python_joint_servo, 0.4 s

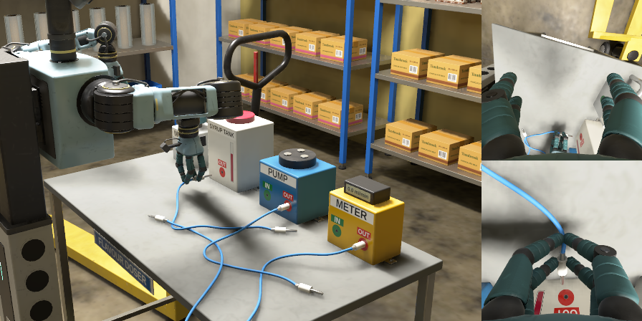R joints 87 9 -106 90 85 -73 -4, 418 35 855, 3 0 -100, 5 100 0, 0, tips 19 -4 131, 19 9 132, -19 12 130, -19 -11 130. L joints 134 98 -119 127 -85 105 46, 336 384 1027, 0 0 -100, 97 26 0, 112, tips 19 66 131, 19 -66 131, -19 -66 131, -19 66 131. Torso joints 697. Base. Camera -508 -1514 1568, 55 76 -34, 81 -58 -1
right.servo_j([1.520, 0.153, -1.852, 1.578, 1.485, -1.281, -0.072])
right.gripper.move(0.000)
right.move_thumb(0.019, -0.004, 0.131)
right.move_index(0.019, 0.009, 0.132)
right.move_middle(-0.019, 0.012, 0.130)
right.move_ring(-0.019, -0.011, 0.130)
left.servo_j([2.337, 1.712, -2.070, 2.223, -1.489, 1.839, 0.808])
left.gripper.move(0.112)
left.move_thumb(0.019, 0.066, 0.131)
left.move_index(0.019, -0.066, 0.131)
left.move_middle(-0.019, -0.066, 0.131)
left.move_ring(-0.019, 0.066, 0.131)
torso.move(0.697)
base.move(0.000, 0.000, 0.000)

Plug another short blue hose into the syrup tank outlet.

right.servo_j([1.514, 0.137, -1.853, 1.516, 1.476, -1.273, -0.149])
right.move_thumb(0.019, 0.035, 0.096)
right.move_index(0.019, -0.041, 0.073)
right.move_middle(-0.019, -0.036, 0.079)
right.move_ring(-0.019, 0.036, 0.080)
base.move(0.000, 0.000, -0.001)
